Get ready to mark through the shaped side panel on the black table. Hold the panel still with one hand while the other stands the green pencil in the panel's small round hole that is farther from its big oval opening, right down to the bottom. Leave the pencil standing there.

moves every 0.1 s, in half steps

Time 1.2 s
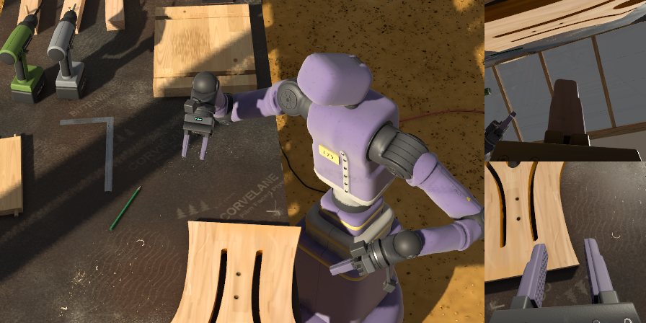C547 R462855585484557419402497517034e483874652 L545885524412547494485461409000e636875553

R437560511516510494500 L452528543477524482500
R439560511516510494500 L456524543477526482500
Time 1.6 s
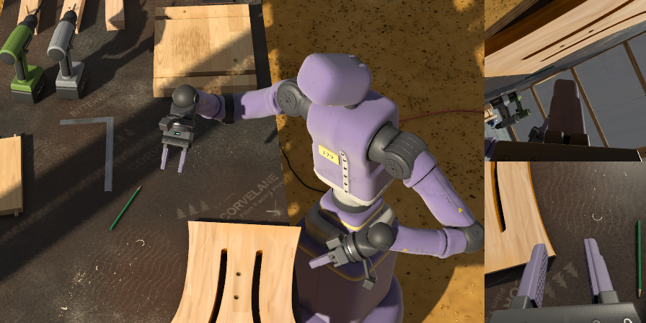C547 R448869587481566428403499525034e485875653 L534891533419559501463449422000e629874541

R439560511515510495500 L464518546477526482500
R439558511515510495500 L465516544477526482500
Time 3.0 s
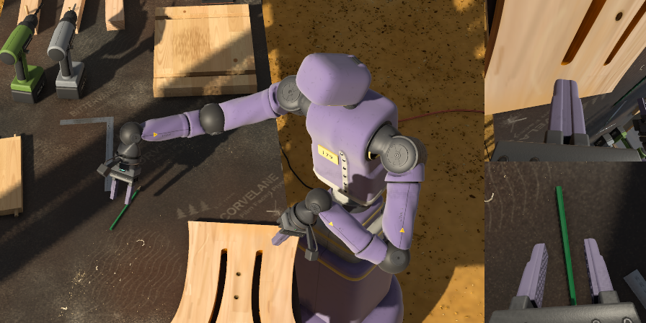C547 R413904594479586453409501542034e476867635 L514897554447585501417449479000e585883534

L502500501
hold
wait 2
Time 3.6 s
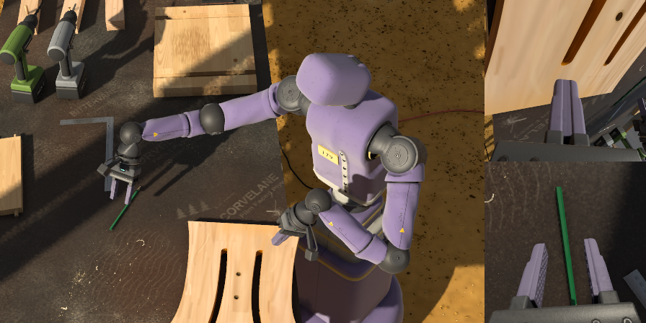C547 R413903593479586453409500542034e476867635 L514898554447585501417449479000e585883534

L504498500
L504498500
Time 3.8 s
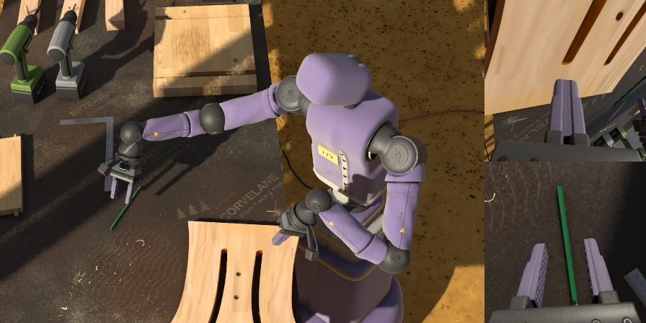C547 R413903594479586453409500542034e476867636 L514897554447585501417449479000e585883534

hold
hold
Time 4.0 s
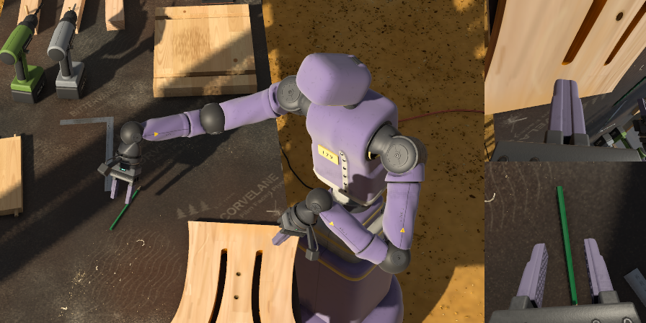C547 R413903594479586453409500542034e476867636 L515897554447585501417449478000e585883534

R506500500 L502502501496502498500
R506506500 L503508499493506495500
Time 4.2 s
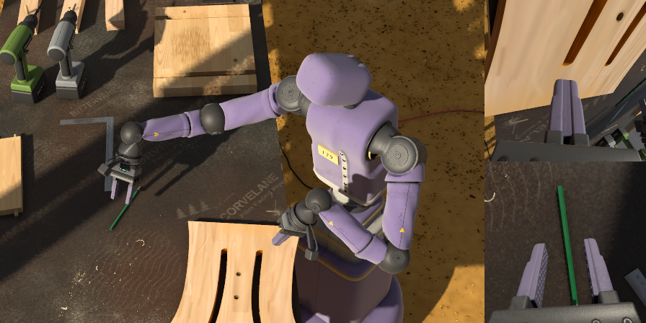C547 R413904594479586453409500542034e476868636 L515898554448586500416449481000e585883534

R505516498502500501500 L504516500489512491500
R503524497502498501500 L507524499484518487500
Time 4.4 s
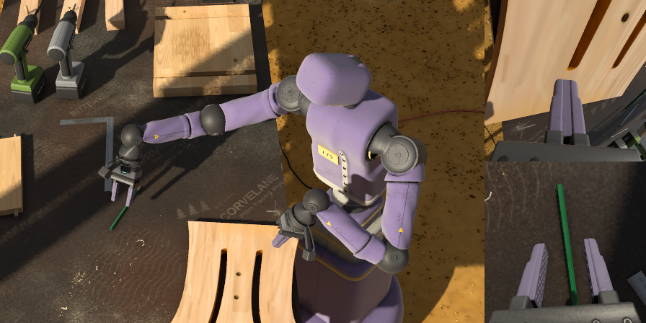C547 R413906593479586454409500542034e476868635 L515900554452588498413452488000e584883534

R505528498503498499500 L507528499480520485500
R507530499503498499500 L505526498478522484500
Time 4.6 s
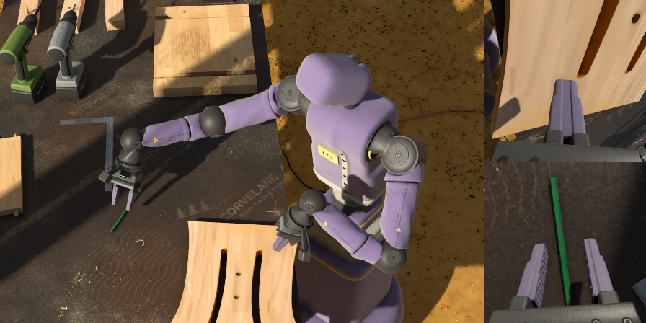C547 R413909593479586454409500541034e476868634 L515903553456590496411455496000e583883533

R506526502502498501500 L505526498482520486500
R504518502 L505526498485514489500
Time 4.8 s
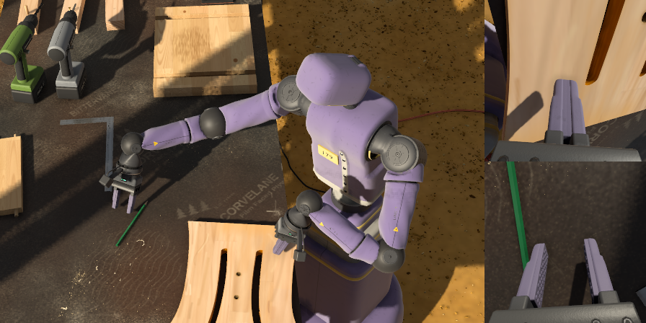C547 R413913593480587454408500540034e476869633 L515907553461592492408462508000e581882533

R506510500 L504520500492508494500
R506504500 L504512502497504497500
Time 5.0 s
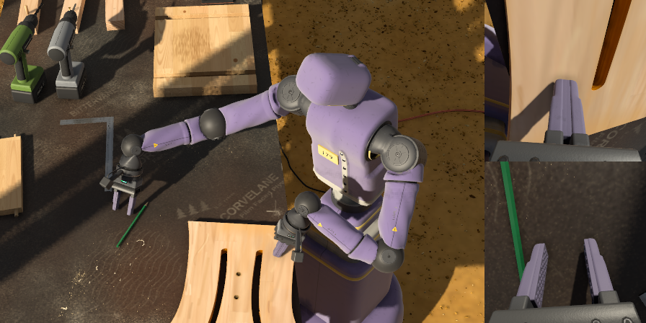C547 R413914593480587454408500540034e477869632 L516909553463592490408464511000e581882534

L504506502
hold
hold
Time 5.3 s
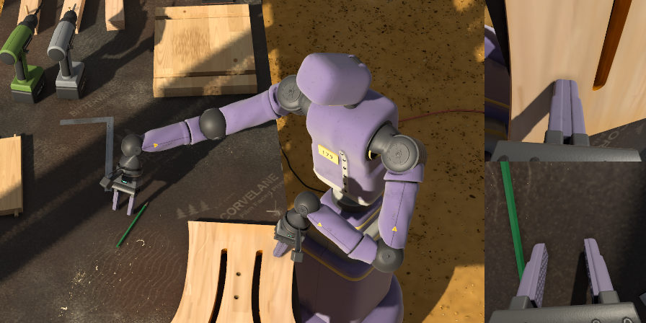C547 R413914593480587454408500540034e476868632 L516909553463592490407464512000e581882534

R506486500
R507472494
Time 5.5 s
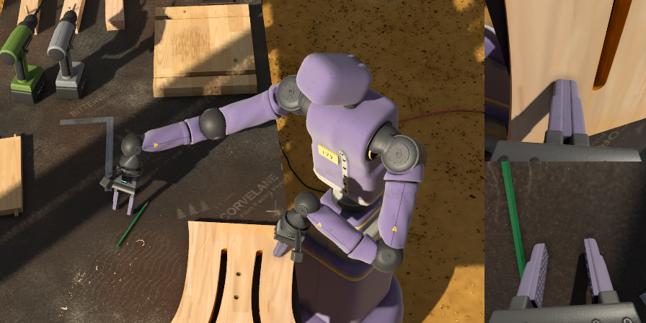C547 R413914593480587454408500540034e476869632 L516909553463592490407464512000e581882534

R512466477
R520470456501500498500
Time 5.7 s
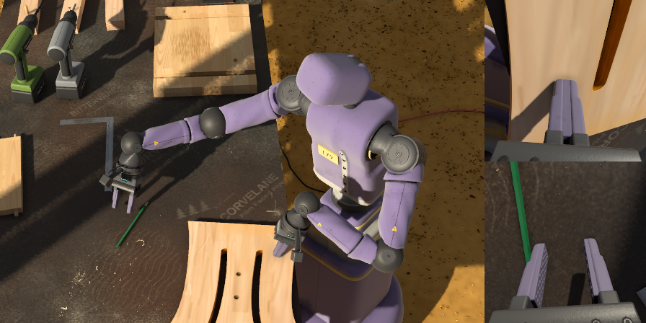C547 R413911592480587455409500540034e476868632 L516909553463592490407464512000e581882534

R524484443
R525500441502500501500
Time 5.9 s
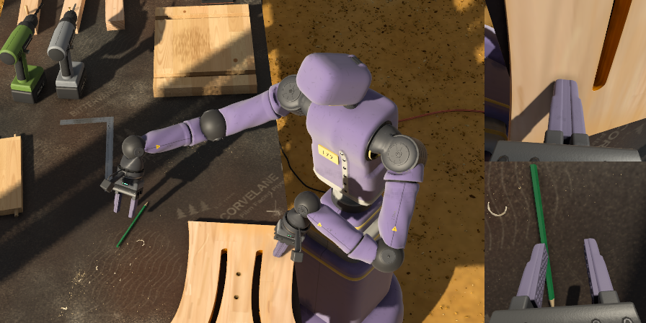C547 R415908586480587455409500540034e476868629 L516909553463592490407464512000e581882534

R521518455
R513530473
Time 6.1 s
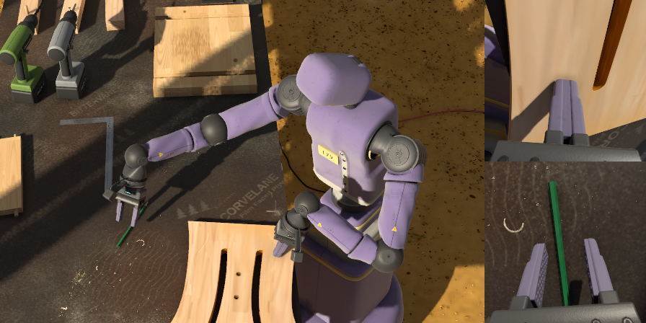C547 R418910579480588456409500540034e477869626 L516909553463592490407464512000e581882534

R509526489
R507514499500500500500
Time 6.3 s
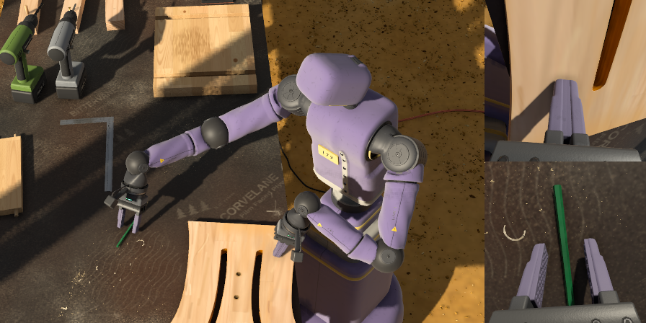C547 R418914577480587456409500540034e478870625 L516909553463592490407464512000e581882534

R506506500
hold
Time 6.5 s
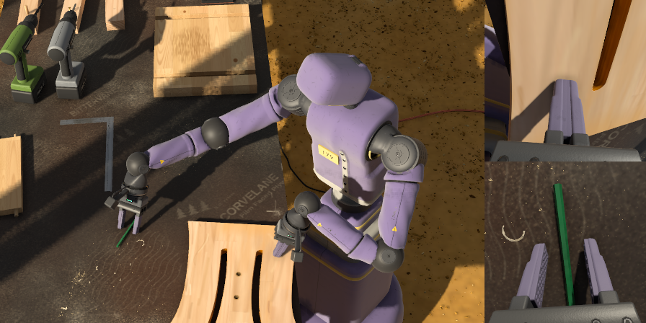C547 R418914577480587456409500540034e478870624 L516909553463592490407464512000e581882534

hold
R504502500500500500466
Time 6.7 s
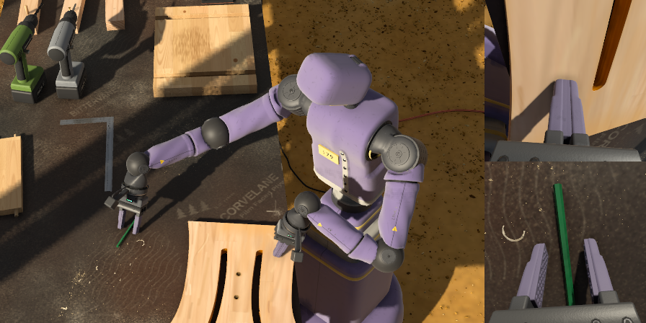C547 R418914577480587456409500540034e478870624 L516909553463592490407464512000e581882534

hold
L502506501
